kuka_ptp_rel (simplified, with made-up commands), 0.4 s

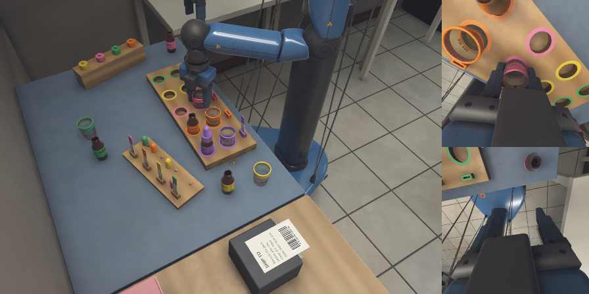R joints -11 -26 138 0 -112 2, 262 -181 144, 0 0 -100, 16 -99 0, 75. L joints -22 -11 110 0 -98 61, 344 109 47, 0 0 -100, 63 -78 0, 43. Torso joints 801. Base. Camera 555 880 792, -22 -60 -77, -94 34 0

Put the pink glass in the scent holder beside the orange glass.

L: PTP_REL {A1 0.02, A2 0.05, A3 0.05, A4 0.02, A5 -0.14, A6 -0.03}
L: GRIP(61.9)
